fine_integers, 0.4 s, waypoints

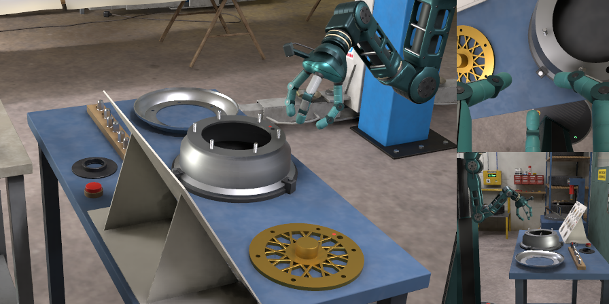R 296 296 179, 23 32 -92, 1 -94 -33, 61, tips 0 -39 152, 33 19 152, -33 19 152. Base. Camera -1 1769 813, 27 -86 -44, -95 -32 4
29649,29565,17920,-27878,485,-3315,6055,0,-3853,15245,3342,1930,15237,-3343,1930,15237,0,0,0

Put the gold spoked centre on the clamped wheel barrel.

25007,43116,13973,-27309,-2131,-2677,6095,0,-3873,15264,3358,1961,15243,-3358,1961,15243,0,0,7
